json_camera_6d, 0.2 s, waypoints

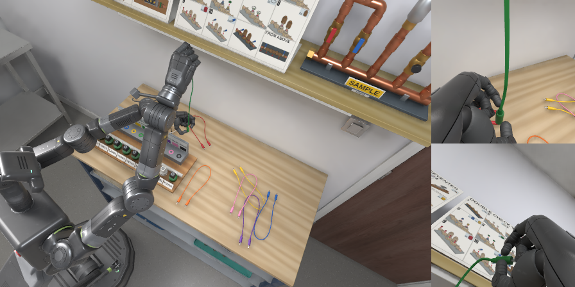R -75 -274 768, 40 -62 67, 18 -67 -72, 1, tips 18 34 106, 18 57 108, 6 45 63, -10 43 56, -22 42 51. L -123 -59 1178, 45 79 42, -65 61 -45, 13, tips 17 -27 106, 17 -67 108, 6 -43 74, -10 -40 66, -22 -39 60. Base. Camera 2035, 10 -55 -83
{"right": {"position": [-0.075, -0.274, 0.768], "rotation": [-0.899, -0.407, 0.160, 0.175, -0.669, -0.722], "gripper": 0.001, "thumb": [0.018, 0.034, 0.106], "index": [0.018, 0.057, 0.108], "middle": [0.006, 0.045, 0.063], "ring": [-0.010, 0.043, 0.056], "little": [-0.022, 0.042, 0.051]}, "left": {"position": [-0.123, -0.059, 1.178], "rotation": [0.612, 0.071, -0.788, -0.652, 0.610, -0.451], "gripper": 0.013, "thumb": [0.017, -0.027, 0.106], "index": [0.017, -0.067, 0.108], "middle": [0.006, -0.043, 0.074], "ring": [-0.010, -0.040, 0.066], "little": [-0.022, -0.039, 0.060]}, "base": [0.000, 0.000, 0.000]}

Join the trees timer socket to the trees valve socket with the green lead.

{"right": {"position": [-0.075, -0.273, 0.768], "rotation": [-0.894, -0.415, 0.168, 0.178, -0.673, -0.718], "gripper": 0.001, "thumb": [0.018, 0.041, 0.103], "index": [0.020, 0.051, 0.105], "middle": [0.006, 0.045, 0.062], "ring": [-0.011, 0.043, 0.056], "little": [-0.021, 0.041, 0.052]}, "left": {"position": [-0.139, -0.040, 1.170], "rotation": [0.612, 0.056, -0.789, -0.647, 0.608, -0.459], "gripper": 0.004, "thumb": [0.017, -0.032, 0.106], "index": [0.019, -0.057, 0.107], "middle": [0.006, -0.043, 0.074], "ring": [-0.010, -0.040, 0.065], "little": [-0.021, -0.039, 0.059]}, "base": [0.000, -0.001, 0.000]}
